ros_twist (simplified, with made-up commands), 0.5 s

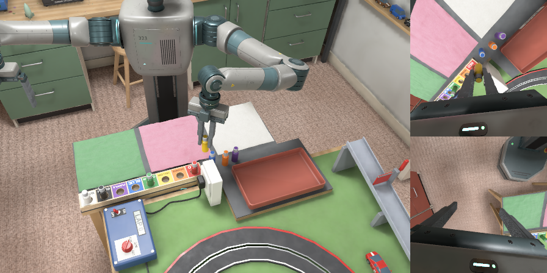R 449 -502 233, 0 0 -100, 0 100 0, 128. L 587 181 157, 15 -7 -99, 39 92 0, 24. Camera 1424 136 1130, -66 4 -75, 4 100 1

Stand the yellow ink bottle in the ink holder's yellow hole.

right_twist: {linear: {x: 0.000, y: -0.001, z: 0.000}, angular: {x: 0.00, y: 0.00, z: 0.00}}
right_gripper: {position: 0.128}
left_twist: {linear: {x: 0.070, y: -0.156, z: 0.000}, angular: {x: -0.01, y: 0.00, z: -0.12}}
left_gripper: {position: 0.021}
